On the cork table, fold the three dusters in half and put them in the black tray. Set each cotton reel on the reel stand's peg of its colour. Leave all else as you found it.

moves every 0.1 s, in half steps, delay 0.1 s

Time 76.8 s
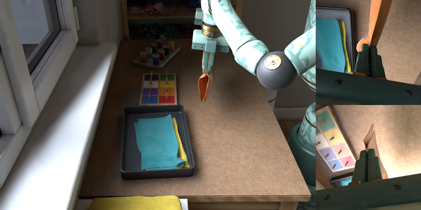C534 R540638550491600501599509485002e578553607 L532636500491600501598509485003e564604436

hold
hold
hold
hold
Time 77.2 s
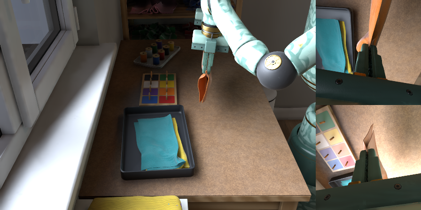C534 R540638550491600501599509486002e578554607 L532637500491600501598509485003e564604436

B500501501
B503509508
B507523521
B512537534
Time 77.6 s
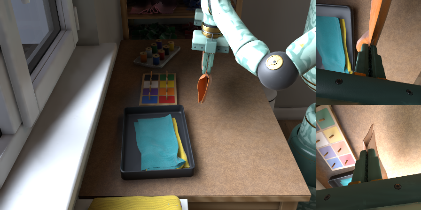C534 R538638547491600500599509487002e577554606 L531636497491600500599509487003e564604434

B514547544
B515551547
B514548544
B511538534
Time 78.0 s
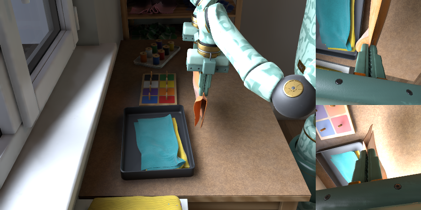C534 R525638513491600500600509500002e558554579 L525637462491600500600509499003e566604407

B507523521
hold
hold
hold
